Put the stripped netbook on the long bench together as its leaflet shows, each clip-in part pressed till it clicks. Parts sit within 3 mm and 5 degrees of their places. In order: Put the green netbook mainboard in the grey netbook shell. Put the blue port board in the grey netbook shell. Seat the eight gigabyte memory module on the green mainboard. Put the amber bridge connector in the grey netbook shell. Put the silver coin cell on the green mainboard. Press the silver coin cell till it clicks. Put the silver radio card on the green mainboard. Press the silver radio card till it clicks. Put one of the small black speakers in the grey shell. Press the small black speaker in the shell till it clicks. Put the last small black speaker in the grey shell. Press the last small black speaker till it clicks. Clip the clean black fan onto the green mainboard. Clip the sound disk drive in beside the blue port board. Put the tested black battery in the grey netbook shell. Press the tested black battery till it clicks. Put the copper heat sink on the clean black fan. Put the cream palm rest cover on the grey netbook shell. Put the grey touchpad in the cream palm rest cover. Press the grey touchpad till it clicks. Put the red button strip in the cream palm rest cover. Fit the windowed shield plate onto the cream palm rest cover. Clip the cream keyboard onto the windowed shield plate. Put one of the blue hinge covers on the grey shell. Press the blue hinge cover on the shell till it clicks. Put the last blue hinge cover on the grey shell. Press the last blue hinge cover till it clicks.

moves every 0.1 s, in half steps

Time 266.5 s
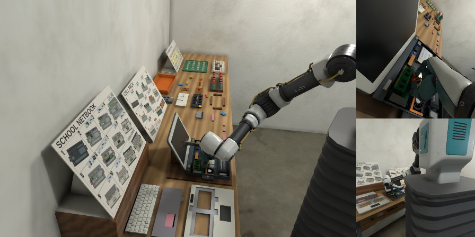C531 R539702489500600500514500599008t517530607i518562608m506545563r490543556l478542551e601630504

R504482499
R503484497
R503486497t501512493
hold
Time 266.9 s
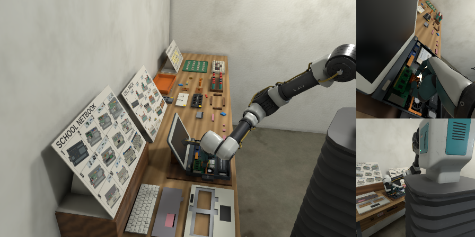C531 R539701489500600500514500599008t518530607i518562609m506545563r490543556l478542551e601629505

hold
R502496499
hold
hold
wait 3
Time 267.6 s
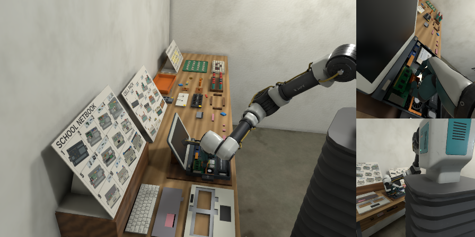C531 R539701489500600500514500599008t518530607i518562609m506545563r490543556l478542551e601629505

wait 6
Rt500509496i502490495
Rt500503498i501496498
Rt500499500i500501500
Rt500497501i500503500
Rt499495500i499506500
Rt499495500i499506499m500499505r500499502l500499503
Rt499499499m500499506r500498506
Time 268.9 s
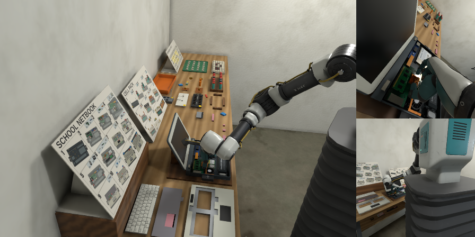C531 R539701489500600500514500599016t517524608i517568608m506544565r490542557l478541553e601629505

Ri500501499m500500506r500499505l501498506
Rt500501499m500500506r500499503
R499486498m500500505r500498504l500500503
R501474497m500500504l500500502
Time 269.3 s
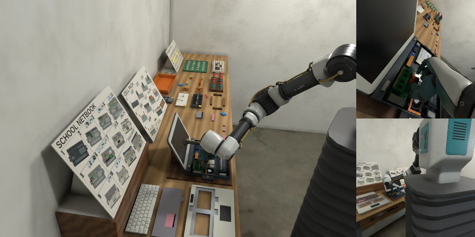C531 R539701489500600500514500599015t517525607i517568608m506544572r490540562l479539557e601629506

R501464497l500500502
R501466497r500500502
R499474498r500501501
Rr500501501
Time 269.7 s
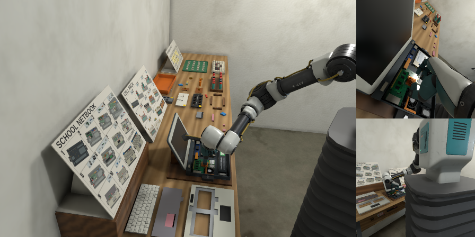C531 R539695489500600500514500599015t517526606i517568608m506544574r490540565l478539559e598624509

hold
hold
R502486493500494500500t499494500i499506500
R503476486500484500500
R504476475500466500500
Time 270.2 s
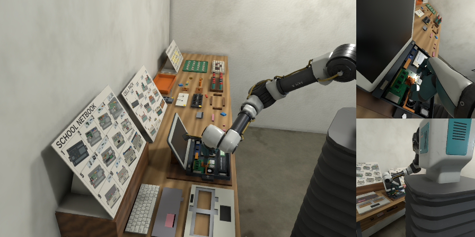C531 R539693488500600500510500600022t516521606i516573608m506544574r490540566l478539559e598622511

R505486466500450500500i500501500
R506494459500438500500
R507496455500432500500
R506498453500430500500
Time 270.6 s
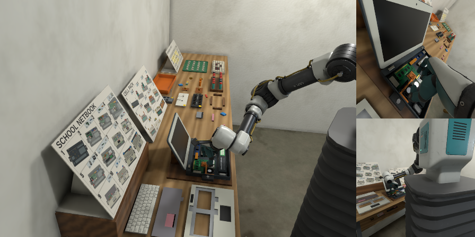C531 R540691481500600500473500596024t516520606i516574608m506544574r490540566l478539559e602624513

R505498451500430500500
R505498451500430500500
R505498451500430500500
R506498453498428501500
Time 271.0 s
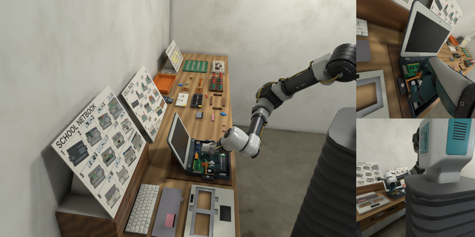C531 R541691472501600500433500574024t516520606i516574608m506544574r490540566l478539559e608626515

R506498453498430501500
R506498453498430501500
R505498451500430500500
R505496451500428500500
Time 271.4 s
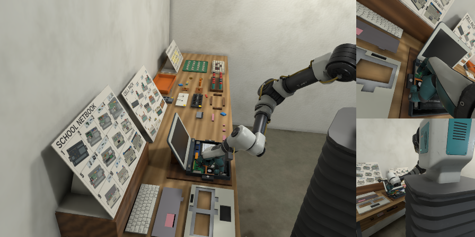C531 R542692464501600500407501537024t516520606i516574608m506544574r490540566l478539559e610623519

R505498451498428501500
R505498451498430501500
R505498451498430501500
R505498451500430500500
